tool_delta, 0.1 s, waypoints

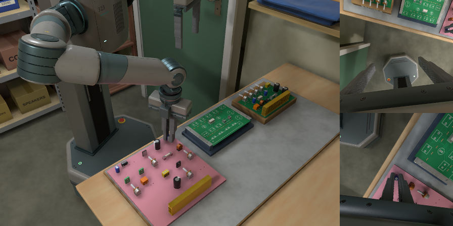R -19 714 738, -4 100 2, 90 5 -43, 11. L 53 489 1032, 0 100 0, -47 0 -88, 128. Base. Camera 753, -2 64 77, 100 2 0

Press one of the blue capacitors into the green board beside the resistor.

R500499486500500500489 L498499499500500500500 B501500500
